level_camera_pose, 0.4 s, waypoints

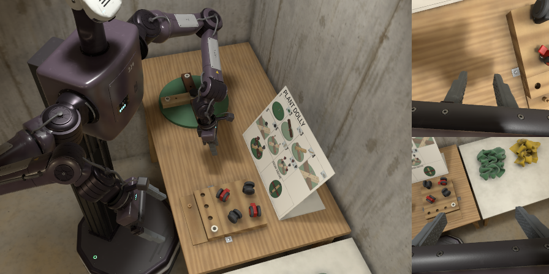R -85 949 485, 65 76 0, 4 -3 -100, 110. L 77 1280 952, 25 96 -14, -10 -12 -99, 41. Base. Camera 1393, 3 79 62, 100 -3 0
R479737371565576500504497400110 L519820488525596486490488401041 B500500500

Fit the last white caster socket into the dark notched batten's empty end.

R478737371565576500504497400110 L522819458519596480446493416044
